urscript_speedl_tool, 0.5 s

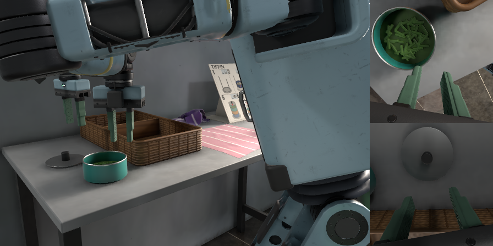R -323 184 855, 2 100 2, -79 0 62, 50. L -153 189 691, 0 100 0, 100 0 -7, 28. Base. Camera 304, 0 22 98, 100 0 0

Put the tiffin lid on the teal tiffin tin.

speedl(in_tool([0.033, 0.000, 0.019, 0.00, 0.00, 0.03]), a=5) # right
rq_move(138) # right
speedl(in_tool([0.000, 0.000, 0.000, 0.00, 0.00, 0.00]), a=5) # left
rq_move(189) # left
set_base([0.000, 0.000, 0.000])
